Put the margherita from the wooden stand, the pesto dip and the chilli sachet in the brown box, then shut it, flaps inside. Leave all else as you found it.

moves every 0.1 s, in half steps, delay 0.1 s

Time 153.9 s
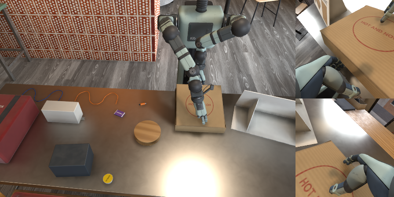C544 R566730450522590536510535407073t513498604i520581605m505587604r492533556e523640509 L563729509441580487419444518070t513502604i516420605m503419605r490419602e608631504

Rm498480502 Li509501501
Rm498479502
Rm497479502
Rm497478502
Rm497477501 Li510500500
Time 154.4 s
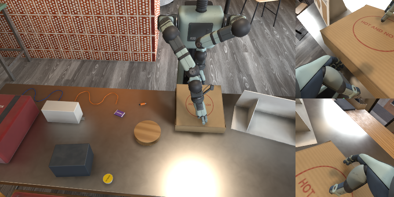C544 R566730449522590537510535407073t513498604i520581605m506586605r492533556e523640509 L563729509441580488419444518070t513502604i516420606m503419605r490419602e609631504

Rm498476501
Rm498476501
Rm498475500
Rm498475500 Li510499499
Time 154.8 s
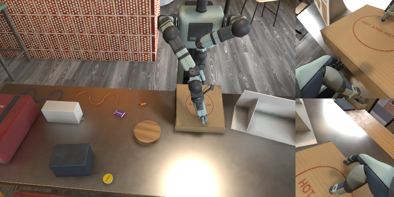C544 R566730449522590536510535407072t513498604i520581605m505584605r492533556e523640509 L563729509441580488419444518070t513502604i517420606m503419605r490419602e609631504

Rm498475500
hold
Rm498487501
Rm499495502
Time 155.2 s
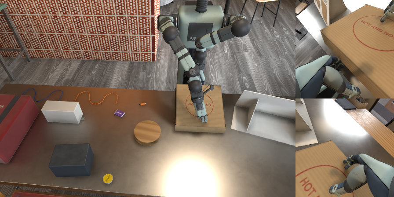C544 R566731450522590538510537407063t513498604i520581605m505565604r492533556e523640509 L563729509441580488419444518070t513502604i518419605m503419605r490419602e609631504

Rm499501503
Rm499505503
Rm499509504 Li510500501
Rm499512504
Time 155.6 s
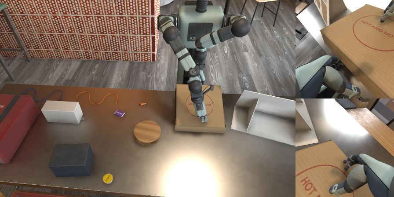C544 R566730450522589539510537408062t513498604i520581605m504564603r492533556e524641509 L563729509441580488419444518070t513502604i518419605m503419605r490419602e609631504

Rm499515504
Rm500517504
Rm500520503
Rm500522503 Li508498499
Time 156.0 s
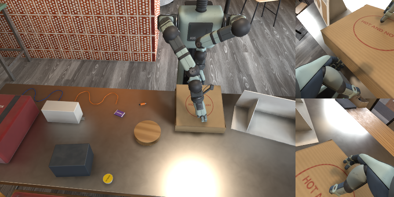C544 R566730451522589539510538408064t513498604i520581605m504568604r492533556e524640509 L563729510441580488419443518069t513502604i519421606m503419605r490419602e609631504

Rm500523502
Rm500523502 Li507498499
Rm500523501 Li506498499
Rm499523501
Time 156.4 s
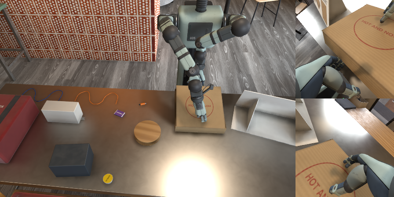C544 R566730451522590538510537408067t513498604i520581605m505573604r492533556e524640509 L563729509441580487419444518070t513502604i520419605m503419605r490419602e609631504

Rm499524501 Li505499500
hold
Rm499524500 Li504500500
Rm499525500
Li503500500
Rm500526499 L501498488i503501500
L501500490
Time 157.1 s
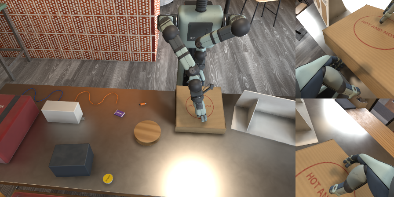C544 R566730451522590538510537408067t513498604i520581605m505575604r492533556e524640509 L563729509441580487420444519071t513502604i520418605m503419605r490419602e609631504

R503532512 L504504492i503501501
R503530510m499527498 L506508494
R502530508m499528498 L506512496i502501501
R502530506 L504514498
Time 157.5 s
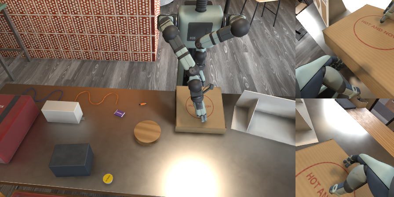C544 R566730451522590539510537408067t513498604i520581605m505575604r492533556e524640509 L563731509441580487420444519071t513502604i519419606m503419605r490419602e608632504

R502528506m499529497 L504514500
R502526504 L504512502i501501500
Rm499523497 L502510504
L502506506
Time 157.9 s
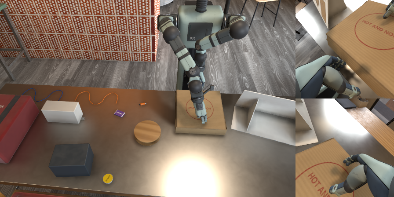C544 R566731450522589539510538408073t513498604i520581605m506585604r492533556e524641508 L564733510441580487420444519070t513502604i519420606m503419605r490419602e607634503

R498520508m498517498 L500506506
Rm498515499 L500504502500502500500i500498499
Rm498514499 Li499498499
Rm498513499 L502502498i499497499
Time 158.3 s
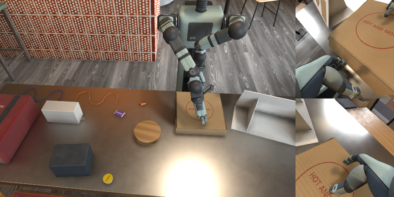C544 R566731450522589539510538408073t513498604i520581605m506586604r492533556e524641508 L564734511441580487419444520069t513502604i520421606m503419605r490419602e606634504

Rm498512500 Li499497499
Rm498512500
Rm498511500 Li499496499
Rm497510500
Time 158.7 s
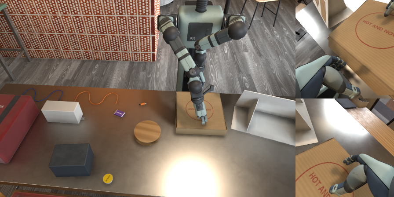C544 R566731450522589539510538408073t512498604i520581605m506585605r492533556e524641508 L564734511441580487420444521069t513502604i518421605m503419605r490419602e606634504

Rm497509500 L502504500i499495500
Rm497509501 L502510502
R501518510m497508501 L502518504i500495500
Rm497507501 L502524504
R499518510m497507501 L502522500i501499500
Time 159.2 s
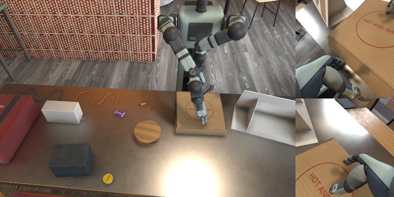C544 R566730450522589539510538408072t512498604i520581605m505584605r492533556e524641508 L564737512441580487420444521071t513502604i517417605m503419605r490419602e604637503

R499516512m498506501 L502516492i501501500
Rm498506501 L499504486
R499514512m498505500 L499492480i502501500
R499514510m498504500 L499482478i503501500
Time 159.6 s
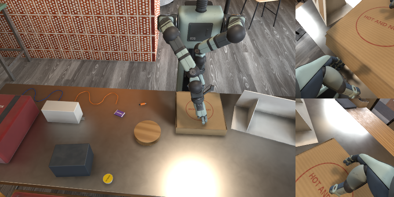C544 R566730450522589539510538408072t512498604i520581605m505585606r492533556e524641509 L564739511441580487420444520071t513502604i516418605m503419605r490419602e604638503

R499514510m498502500 L499476482i503501500
R499514510m498501501 L499472488i503501500
R499512512m498501501 L500470492i503501500
R499512512m498500501 L500470492i504501500
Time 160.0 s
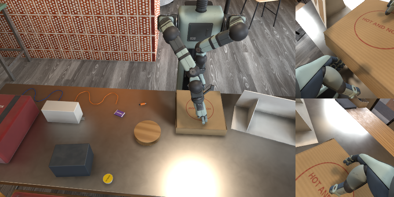C544 R566730450522589539510538408072t512498604i520581605m505585605r492533556e524640509 L564735508441580487420444520070t513502604i516419605m503419605r490419602e607635503

R499512512 L500470492
R499512512m498498502 L499474486
Rm498497502 L499482478
R499514512m498496502 L499490472i503500501
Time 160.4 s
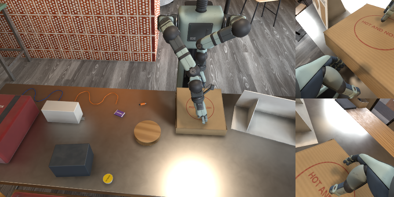C544 R566729450522589539510538408073t512498604i520581605m505585605r492533556e524640509 L564730507441580487420444520070t513502604i517420605m503419605r490419602e609631504

Rm498495502 L498494470e516504495
R499516514m498494502 L496496470
Rm498494502 L497496476i503500500
R499516516m498493502 L497496484498500500500i503501500
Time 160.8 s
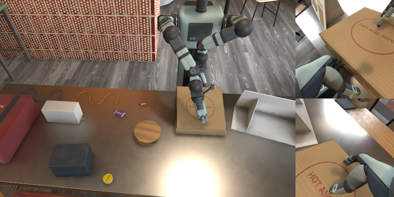C544 R566729449522589539510538408072t512498604i520581605m505585605r492533556e524640509 L564729502441580487420444520070t513502604i518419605m503419605r490419602e612631503

hold
Rm499493501
hold
Rm499494501
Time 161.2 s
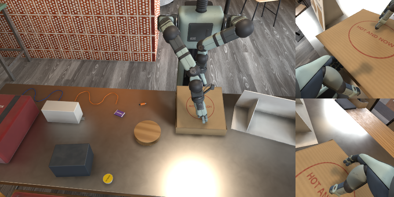C544 R567729450522589539510538408071t512498604i520581605m505582605r492533556e524639509 L564729500441580487420444519070t513502604i519419605m503419605r490419602e612631503

R499516514506500500500
R499520516498502500500
R499524520490504501500m498494501 L500498500i501501501
R499528522482506501500m498495502e482500499 L500498502
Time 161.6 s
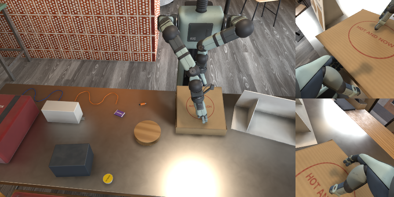C544 R567729449523591535510534406070t512498604i520581605m506580605r492533556e523639509 L564729500441580487420444519070t513502604i519419605m503419605r490419602e612631503

R501534524476508501500e480504499 L500500504
R501536524474508501500 L498498504i501501500
R501536522478508501500 L498498508
R501534520482506499500 L501494512
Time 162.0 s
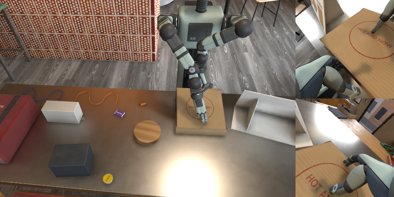C544 R567732451524596513504513401069t512499604i520581605m506580606r492533556e520637510 L563729502441580487420444519070t513502604i517420606m503419605r490419602e612631503

R501530518484506499500 L503490516
R501526516488506501500 L503484522
R501518510488504501500 L503478528i501500499
R499518512490504501500 L503468528i499500499
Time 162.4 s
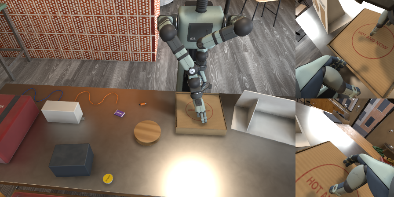C544 R568735452524597499500499400070t512498604i520581605m505580606r492533556e520637509 L564727505441580487420444520070t513502604i519420606m503419605r490419602e611629504

R499516510494504500500m498496500 L501466520
R498514508498502500500 L501476512i499499500
Rm499497500
Rt500500501m500499500 L500498502
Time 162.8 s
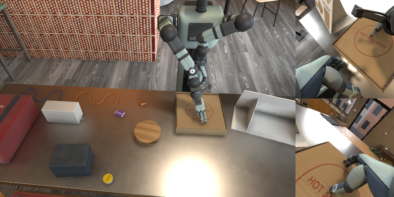C544 R568736452524597492498493400068t513498604i520581605m503577606r492533556e520638509 L564722509441580487420444520070t513502604i518420605m503419605r490419602e611625506

hold
Rm501501500
Rt500499500m501502500
L502498500
R500508508m501503499 L506496498
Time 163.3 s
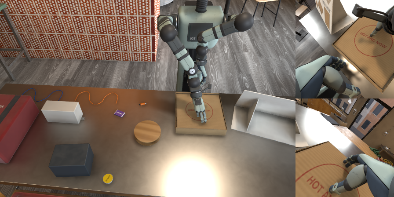C544 R567736452524597493498494400068t513499605i520581605m504577606r492533556e520638509 L564721509441580487420444520070t513502604i518419605m503419605r490419602e611624507

R500502508 L512492493
R498488508t499498499 L519486489
R493472510498502500500t499497499m500501500 L527480487
R479456515498506498500 L533476484
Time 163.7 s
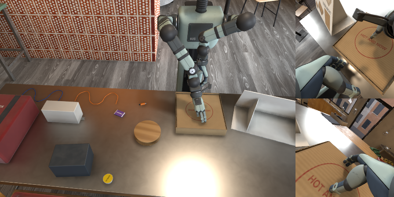C544 R567734453524597494499494400070t513498605i520581605m505580605r492533556e519635510 L567719506441580487420444520070t513502604i518419605m503419605r490419602e617622507

R463450524500510496500t499500500 L535474482
R444446535502516494500t500501500 L537472478
R430446542504518492500 L535474478
R420446548503520490500 L537474478
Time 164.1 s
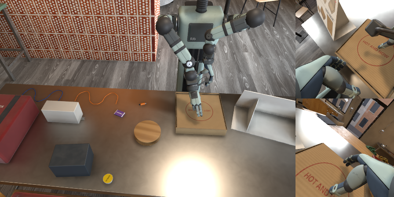C544 R560726457526596492491494401071t512497604i520581605m505581605r492533556e513628513 L573715503441580487420444520070t513502604i518419605m503419605r490419602e625619508

R417446550506520492500 L535474478e554494507
R417446550506522492500 L537472478e553496509
R417446550506522492500 L537474478e551494511
R419446550504522492500 L537474478e549494515
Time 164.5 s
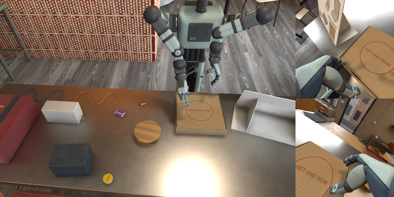C544 R541713468532594491474499403070t512498604i520581605m505581605r492533556e494614527 L582709497441580487420444520070t513502604i518419605m503419605r490419602e639617510

R420448548504520492500 L535474480
R428452544504518492500 L533476482
R440462537504516494500 L527480485
R457472528504512496500 L519486489
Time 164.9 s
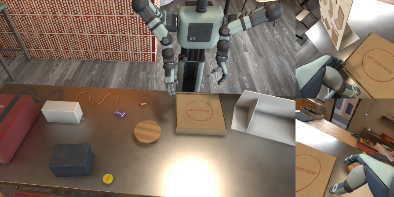C544 R527704477536593488463502407070t512498604i520581605m505581605r492533556e483610539 L588704493441580487420444520070t513502604i518419605m503419605r490419602e646616513

R475482517 L514492493
R488492507500502500500 L508496498
hold
hold
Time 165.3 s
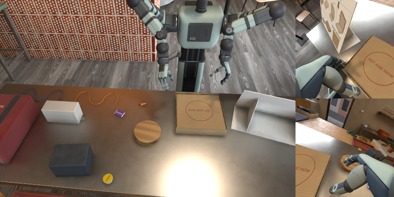C544 R521700481537592487458505410070t512498604i520581605m505581605r492533556e478608547 L591702491441580487420444520070t513502604i518419605m503419605r490419602e649615515

R502498502
hold
hold
L500500504
L500500506
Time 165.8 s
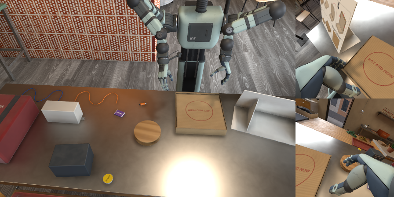C544 R521700480537592487457505410070t512498604i520581605m505581605r492533556e478608547 L591702491441580487420444520070t513502604i518419605m503419605r490419602e649615515

hold
hold
L502498502
hold
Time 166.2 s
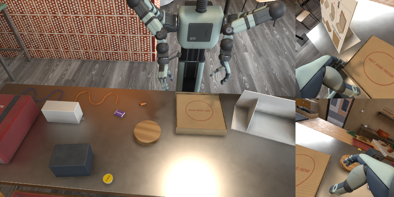C544 R521700480537592487457505410070t512498604i520581605m505581605r492533556e478608547 L591702492441580487420444520070t513502604i518419605m503419605r490419602e649615515

hold
hold
hold
hold
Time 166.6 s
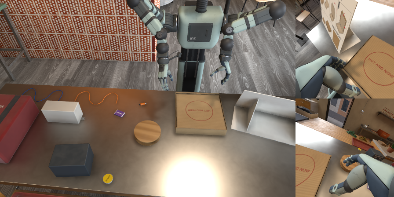C544 R521700480537592487457505410070t512498604i520581605m505581605r492533556e478608547 L591702492441580487420444520070t513502604i518419605m503419605r490419602e649615515

hold
hold
hold
hold
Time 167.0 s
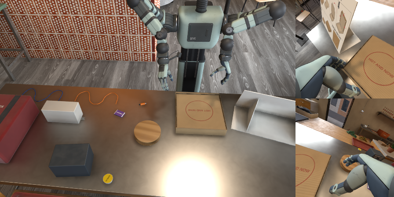C544 R521700480537592487457505410070t512498604i520581605m505581605r492533556e478608547 L591702492441580487420444520070t513502604i518419605m503419605r490419602e649615515

done
